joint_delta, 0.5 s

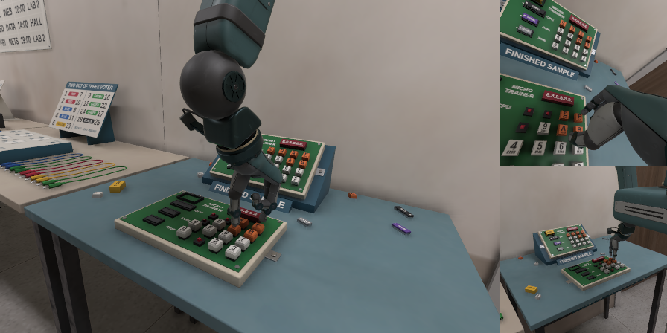R joints 13 67 133 -52 15, 397 -51 64, -4 17 -99, 91 -41 -10, 25, tips 15 21 125, 14 79 127, 6 43 74. Torso joints 841. Base. Camera 63 -249 272, 82 50 -29, 53 -85 5

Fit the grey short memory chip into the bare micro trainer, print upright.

R504479474550501497t500500500i501493499m500500500 B500500500
